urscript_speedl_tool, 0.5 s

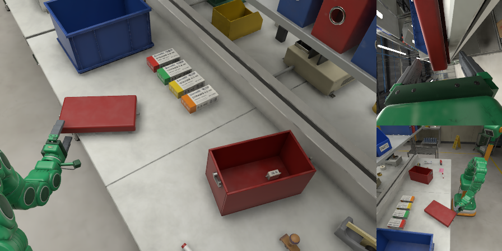R -460 966 728, 7 0 100, 0 100 0, 93. Camera 992, 2 78 62, 100 -2 0

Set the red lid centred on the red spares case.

speedl(in_tool([-0.003, -0.001, 0.036, 0.00, 0.00, 0.00]), a=5)
rq_move(3)
